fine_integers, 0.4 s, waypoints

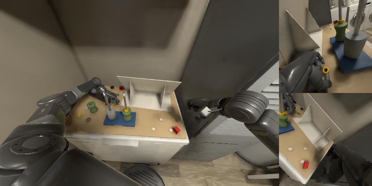R 417 -107 1074, 0 0 -100, 84 55 0, 26, tips 16 18 107, 17 75 108, 6 43 74, -10 40 66, -21 39 60. L 415 422 878, -32 -19 -93, -50 87 0, 20, tips 17 -22 107, 17 -72 108, 6 -44 74, -10 -40 66, -22 -39 59. Base. Head 23 44. Camera 67 34 1482, 66 29 -70, 40 -92 0
41715,-10722,107380,-14922,-27628,9,2571,1597,1835,10675,1658,7483,10764,618,4329,7379,-978,4017,6564,-2097,3880,5973,41464,42243,87774,7118,-26731,1429,2022,1654,-2242,10666,1696,-7152,10796,609,-4376,7416,-983,-4007,6593,-2167,-3876,5947,0,0,0,4093,7687

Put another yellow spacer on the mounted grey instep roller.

41730,-10748,107369,-14923,-27627,10,2614,1593,1829,10681,1656,7487,10759,618,4378,7362,-990,4018,6532,-2118,3927,5953,41450,42234,86355,7114,-26741,1426,2034,1723,-2241,10667,1766,-7125,10804,611,-4385,7338,-992,-4044,6593,-2100,-3952,5870,2,-1,0,4091,7685
